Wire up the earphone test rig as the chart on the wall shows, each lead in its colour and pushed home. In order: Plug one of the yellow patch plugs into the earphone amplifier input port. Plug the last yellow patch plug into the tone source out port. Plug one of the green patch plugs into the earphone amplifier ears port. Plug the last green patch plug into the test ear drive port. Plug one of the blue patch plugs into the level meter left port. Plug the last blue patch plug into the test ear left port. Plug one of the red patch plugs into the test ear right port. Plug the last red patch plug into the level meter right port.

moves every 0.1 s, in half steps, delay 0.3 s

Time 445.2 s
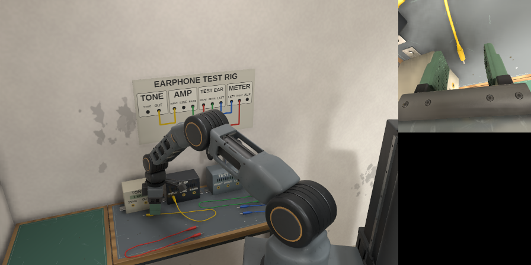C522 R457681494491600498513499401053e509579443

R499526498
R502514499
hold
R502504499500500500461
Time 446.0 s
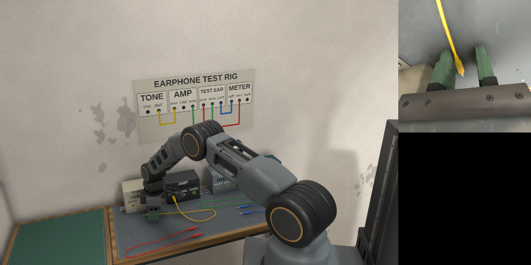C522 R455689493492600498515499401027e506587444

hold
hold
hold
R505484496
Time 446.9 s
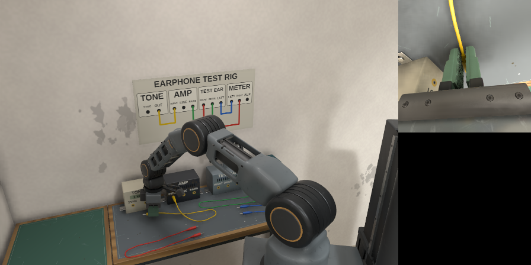C522 R456684492492600498511499401008e507583443

R499464489500570500500
R496476491500574500500
R494490492498574501500
R491500495498572501500
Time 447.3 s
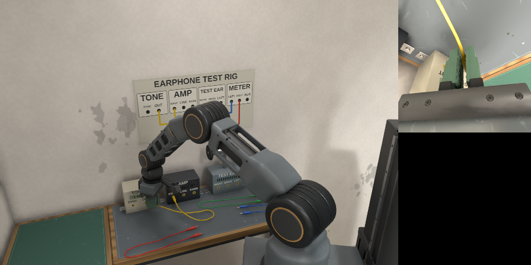C522 R456672489492600502467500406008e509571439

R490514502500568500500
R488526508500566500500
R490534516500554500500
R492542521500538500500
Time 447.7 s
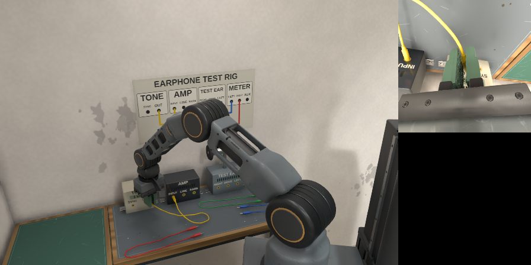C522 R454670488495600505423499436008e508569436

R493542523500520500500
R494538520
R497522512
hold
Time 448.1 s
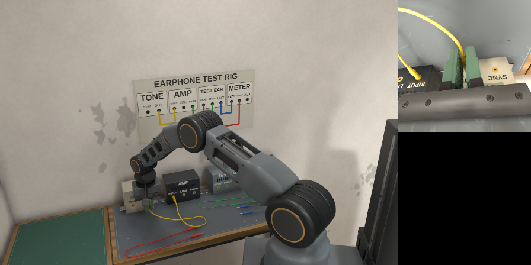C522 R451678492498600506405500468008e505578439

hold
hold
R503500501
R500500504501500502500
R499500507
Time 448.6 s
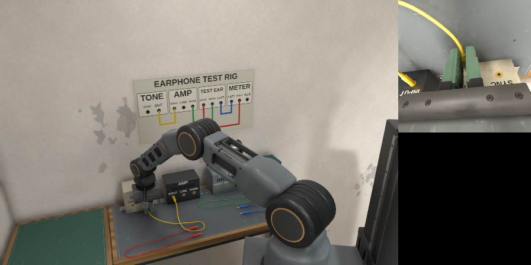C522 R450682494498600507405500469008e504584441

R498500510
R498500510
R498500510
R498500510
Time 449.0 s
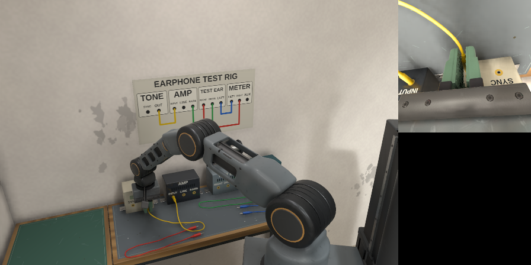C522 R450682495497600507405500468008e504585441

R499500512503500501500
R498500514
R498500514503500503500
R497498517
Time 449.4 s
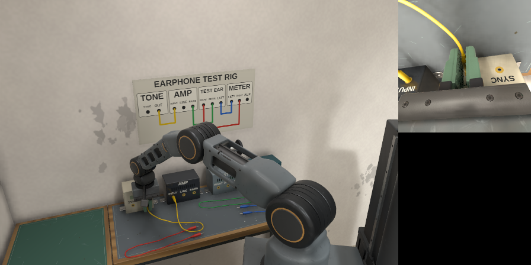C522 R449682497498600507405500469008e504587442

R496498520505500502500
R494498520
R497498517506498504500
R503502501500500500500
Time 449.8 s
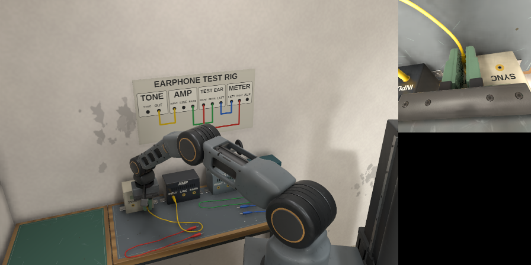C522 R449682499497600507405500468008e503589442

R501500502501500502500
hold
hold
R501500502
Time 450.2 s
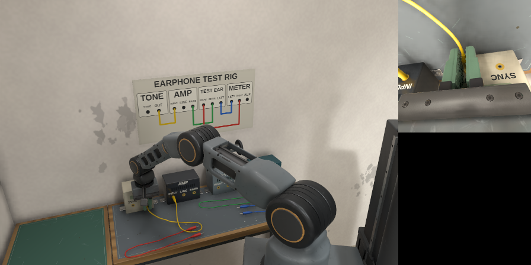C522 R449682499498600507405500468008e503590442

hold
hold
R502500499
R502500499501500502511
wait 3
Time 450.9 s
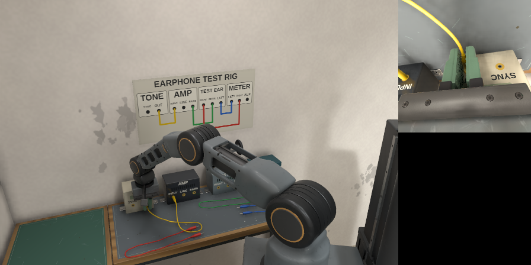C522 R449682499497600508405500468008e503589442

R503500497
R506490493
R508472488500500500521
R520452482500506500500
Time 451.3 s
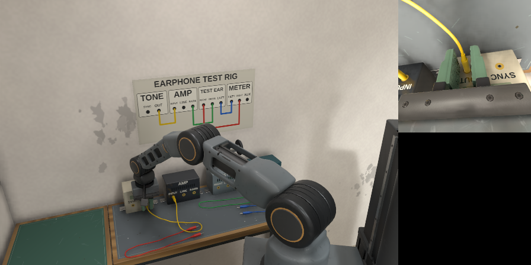C522 R449682499497600508405499468019e504589442

R539436480500514500500
R568440486500528500500
R597458499500546500500
R614480513497556499500
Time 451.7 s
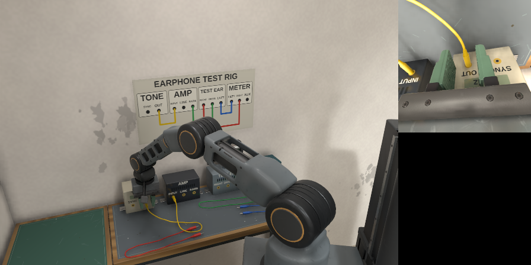C522 R450676497497600508405499470037e505581441

R618494521497558499500
R617500523500558500500
R618502522500556500500
R618502521500556500500
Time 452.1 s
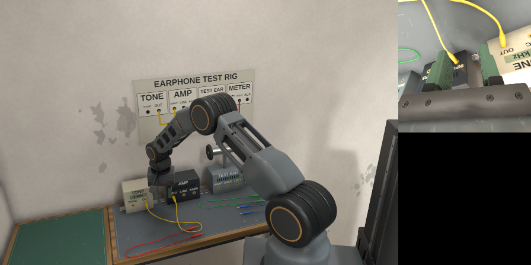C522 R466666496499600509400499495040e515565439

R614502522500556500500
R616502521499556498500
R617502523499556498500
R617502523500556500500
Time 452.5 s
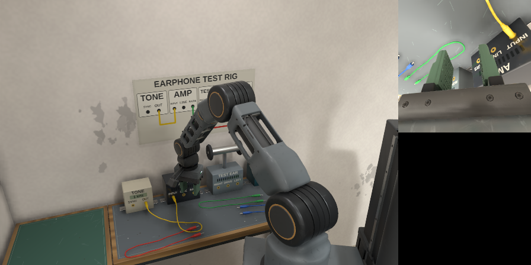C522 R494666501503600508409499542040e526559442

R616502521500556500500
R616504521500554500500
R614506522500552500500
R605518522500548500500
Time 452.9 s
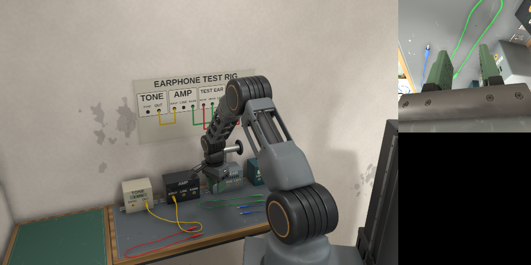C522 R519666506506600505435500576040e538556445

R590534518500542500500
R560544510499530498500
R527542505499516498500
R505530502
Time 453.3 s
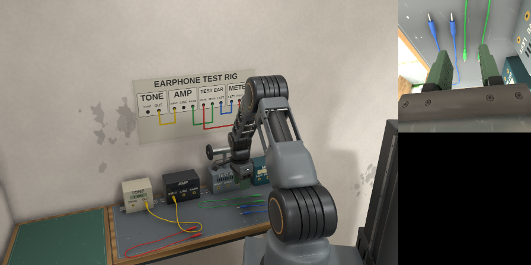C522 R544668511507600502471500596040e549558449

hold
R502504499
hold
hold
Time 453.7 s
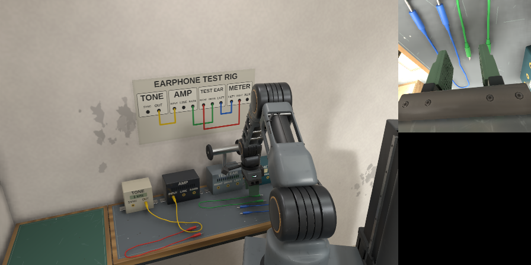C522 R552676513508600501485501599040e553563454

hold
R510504502501500502475
R520510504
R522524505500502500500
R515538504500504500500
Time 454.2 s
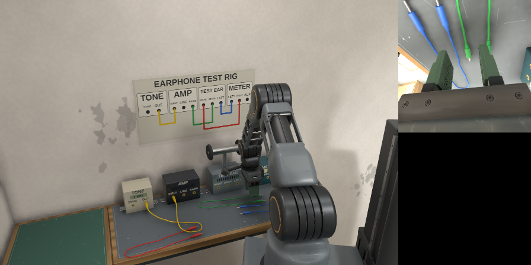C522 R552676512508600501485501599040e553564454

R508546503
R504546500
R502536499
R500524500
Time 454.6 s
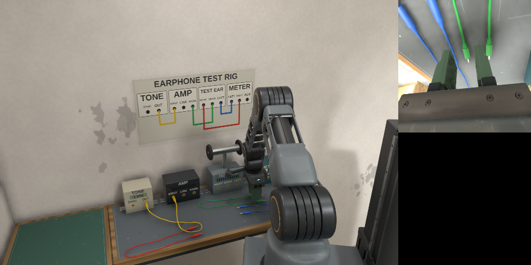C522 R555681513508600501486500599024e555567456

hold
R502504499
R502502499500500500485
hold
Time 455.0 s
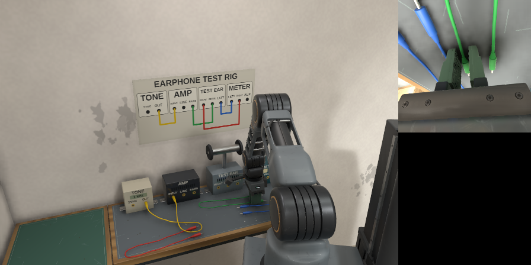C522 R555688514508600501487500599015e555572459

hold
hold
hold
hold
hold
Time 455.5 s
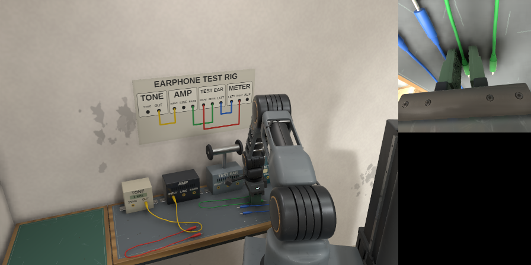C522 R555689513508600501487500599011e555573459

hold
R503490501
R503476501
R502462499
R501456497
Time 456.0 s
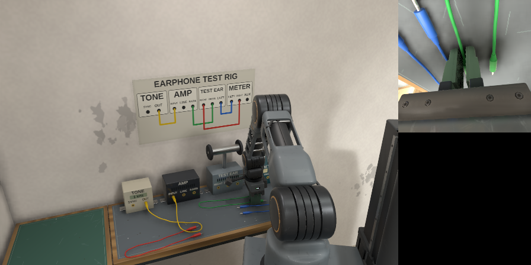C522 R555689513508600501487500599008e555573459

R502462499
R502474499
R502488499
hold
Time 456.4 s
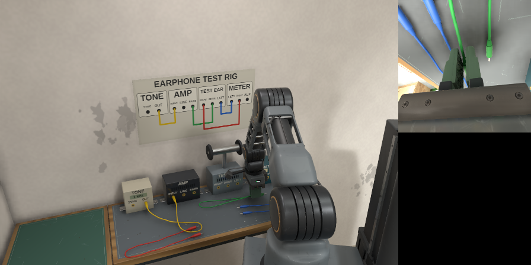C522 R555680514508600501487500599008e555567456

hold
R503502501
hold
R497496497500498500500
R485484496500492500500
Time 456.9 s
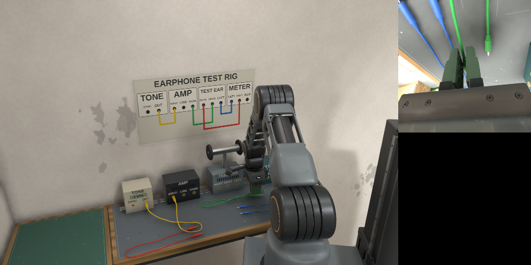C522 R555677514508600501487500599008e555565455

R465478492500478500500
R443482487500458500500
R433488483500448500500
R435492484500452500500
R440496486500456500500
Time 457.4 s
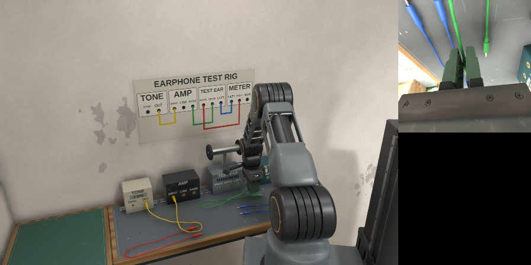C522 R551674513508600501479500598008e553562453

R443498487500452500500
R439496487499444503500
R431496484499434503500
R431498484500436500500
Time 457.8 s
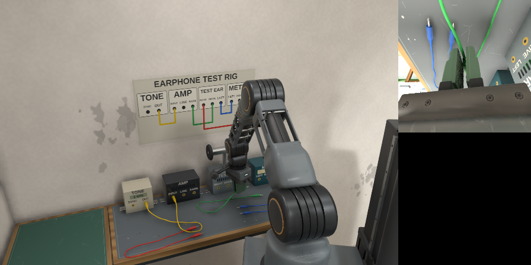C522 R539672510507600504449500586008e546559450

R438498485500444500500
R441498488500446500500
R438502489500444500500
R435508493500438500500
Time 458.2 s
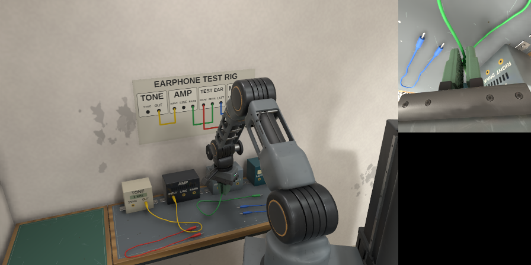C522 R522671506504600507414500550008e539558447

R442516498500434500500
R452524505500438500500
R462532513501450502500
R475536518501466502500
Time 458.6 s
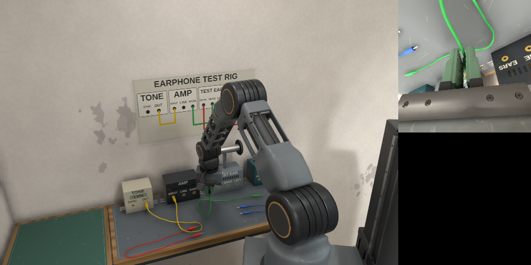C522 R510671504501600508401500515008e532559446

R485538520500484500500
R494530516500496500500
hold
R503502501
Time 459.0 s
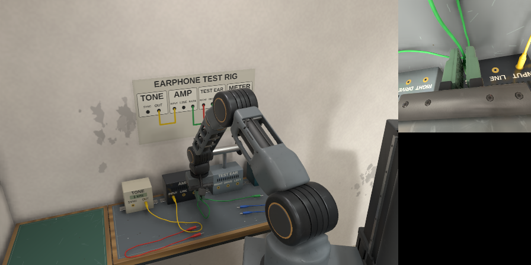C522 R500677506498600508404500473008e528566449

hold
hold
hold
hold
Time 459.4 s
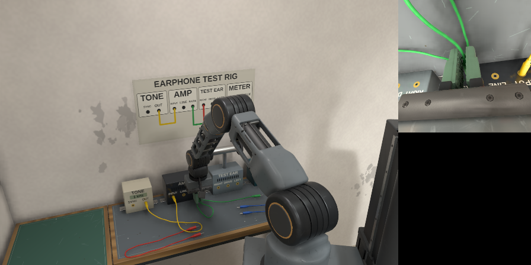C522 R498682509497600508405500469008e527570451

hold
hold
hold
R500500504
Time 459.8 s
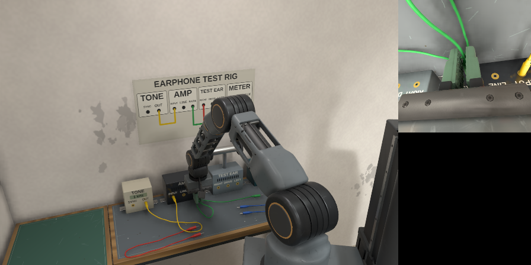C522 R498682509498600508405500469008e527570451

R499500507
R498502510
R498502510
R498502510
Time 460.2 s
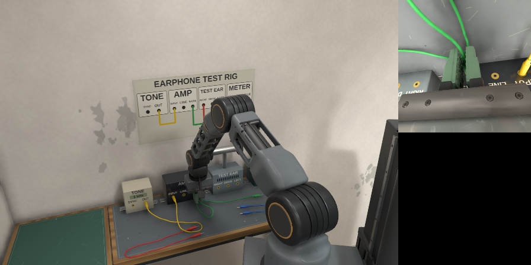C522 R498682509497600508405500469008e527571451

R498500510
R497500512
R498500514501500502500
R498500514503500503500
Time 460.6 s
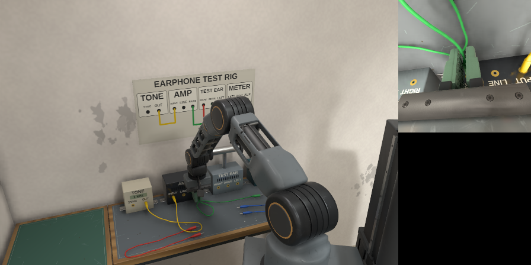C522 R497682511498600507405500469008e526572452

R495500518
R497500521505500502500
R496500520
R496498520505500502500
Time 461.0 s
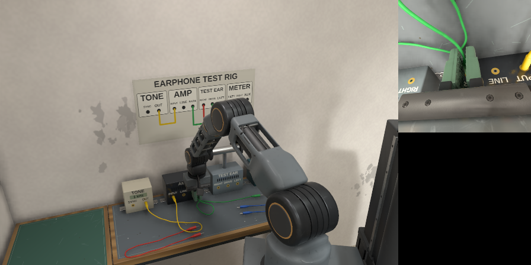C522 R497682512497600507405500469008e526573452

R501504502500500500500
R501502502
hold
hold
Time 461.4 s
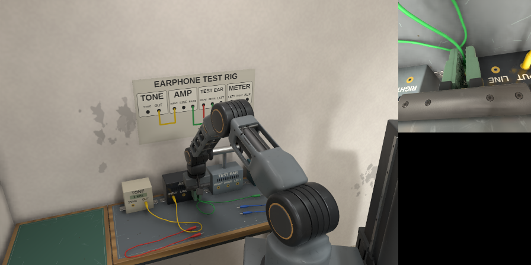C522 R496682513497600507405500469008e526574453

hold
hold
R503500501503500501500
R503500501503500501511
hold
